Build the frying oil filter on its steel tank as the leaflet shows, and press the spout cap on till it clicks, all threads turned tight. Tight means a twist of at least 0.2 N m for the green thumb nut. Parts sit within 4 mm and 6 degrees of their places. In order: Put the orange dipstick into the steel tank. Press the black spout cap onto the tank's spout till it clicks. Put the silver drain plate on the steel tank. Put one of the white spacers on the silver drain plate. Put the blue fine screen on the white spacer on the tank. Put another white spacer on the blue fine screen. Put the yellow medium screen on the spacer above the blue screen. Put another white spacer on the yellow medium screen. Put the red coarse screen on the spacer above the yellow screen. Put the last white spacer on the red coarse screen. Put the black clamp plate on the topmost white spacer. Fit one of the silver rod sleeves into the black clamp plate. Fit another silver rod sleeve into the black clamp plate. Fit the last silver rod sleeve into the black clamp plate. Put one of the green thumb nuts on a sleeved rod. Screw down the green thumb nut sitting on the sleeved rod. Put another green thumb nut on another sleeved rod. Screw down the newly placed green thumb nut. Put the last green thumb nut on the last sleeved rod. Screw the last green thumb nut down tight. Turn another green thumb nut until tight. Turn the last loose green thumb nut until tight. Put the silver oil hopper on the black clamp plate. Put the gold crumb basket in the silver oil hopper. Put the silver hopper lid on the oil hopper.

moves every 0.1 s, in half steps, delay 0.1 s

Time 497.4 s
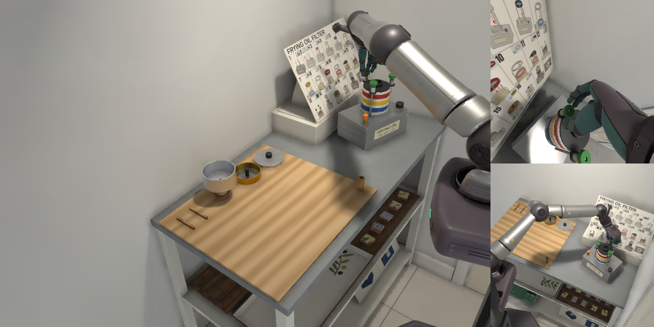C536 R600664611499600498557502582030t515524624i524570625m506570625r490540566l478539559e584594500

R502500496502382502500
R500498496502380502500
R500494498504380502500
R498492498504378502500e657504532
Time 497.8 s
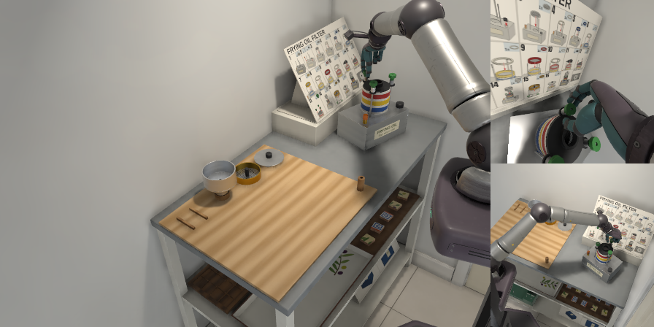C536 R600665610500600497499503600031t515524624i524570625m506570625r490540566l478539559e599583500

R500488500504378504500e638542541
R500490500502378504500
R504492500502390504500t500505500i500493500m500495500
R506494498502428504500i500491500
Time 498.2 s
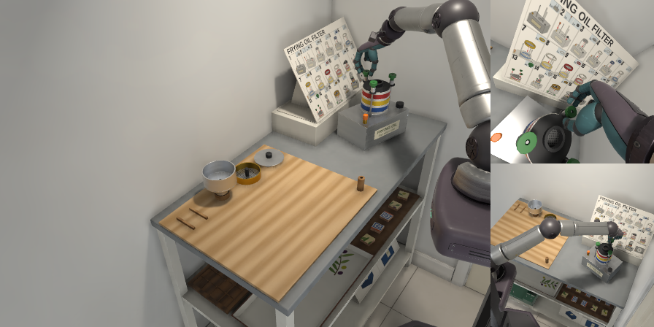C536 R599664611501600499428502569028t515525624i524568625m506568625r490540566l478539559e625591509

Ri500496500m500495500
R506494496t500499500i500496500m500495500
Rt500503499i500499499m500499499
Rt501521494i498490497m500491496r500500498l501501499
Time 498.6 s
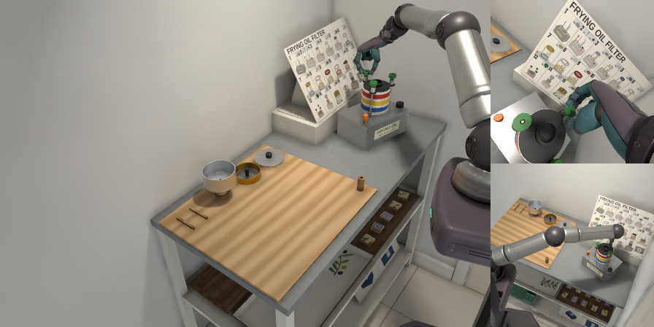C536 R599663611500600500419500558021t515527624i524563625m506564626r490540566l478539559e627596511

Rt504536485i497483493m499483491r500500497l501501497
R502496498500502500500t503535484i497482493m499482491r500500497
R502496498500506500500t502531486m500483492r500500497l501500498
R502496500500520500500t503534484i497481493m500482491r500500497l500500498
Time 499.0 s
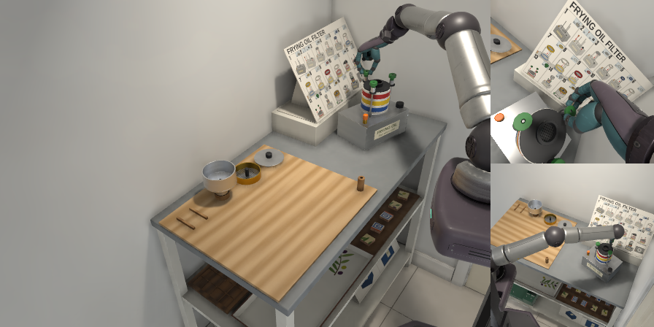C536 R599663611500600499419500559015t516532624i524561625m505564625r490540563l479540556e627596511

R502496500500534500500t503536481i496480491m500480490r500500497l500500498
R502496498502544500500t503535483i496482493m500481491r500500497l500500498
R504496500502548500500t503532485i496484494m500482492r500501497l500501498
R504496500502548500500t504530487i498485494m499484493l500501498
